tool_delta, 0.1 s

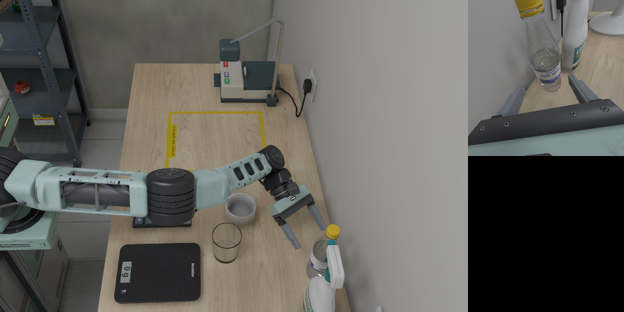R 249 1001 632, 53 52 -67, -78 0 -62, 85. Camera 1107, 4 74 67, 100 -5 0

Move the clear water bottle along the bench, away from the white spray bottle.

R500500508501500500500
